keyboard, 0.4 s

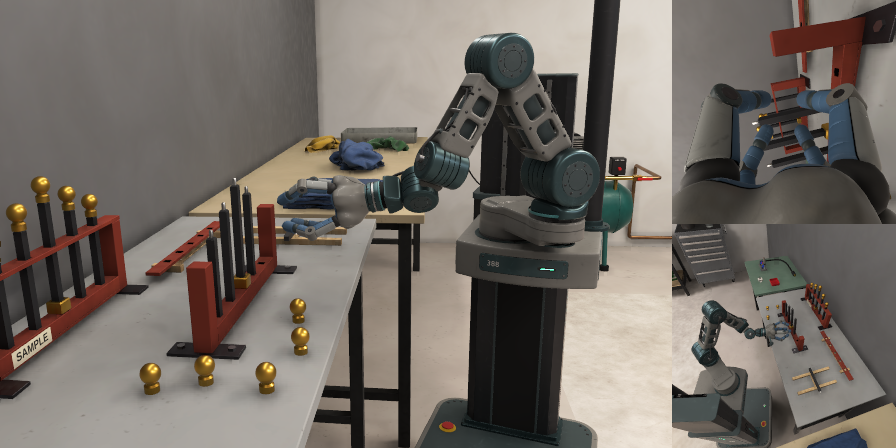R -97 293 1213, -97 19 17, -3 59 -81, 53, tips 0 -36 157, 36 0 157, 0 36 157, -36 0 157. Base. Camera 452, -1 26 97, 100 3 0

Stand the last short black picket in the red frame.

> d2 f1 w47 k11 e6 l10
